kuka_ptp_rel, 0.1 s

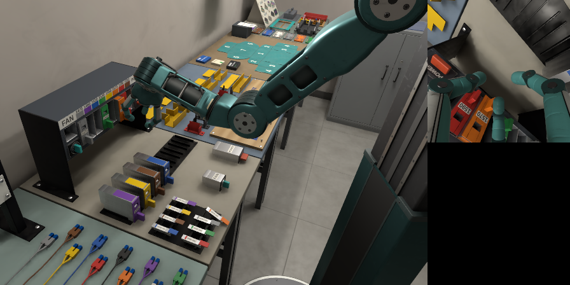R joints 25 29 77 -46 -76 -98, 544 -319 153, 28 -25 -93, 22 96 -19, 43, tips 0 -30 152, 26 15 153, -25 14 152. Torso joints 811. Base. Camera 395 551 684, -8 -81 -58, -100 4 7

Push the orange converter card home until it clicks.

PTP_REL {A1 -0.13, A2 1.17, A3 -2.06, A4 -0.25, A5 0.54, A6 0.76}
GRIP(44.6)
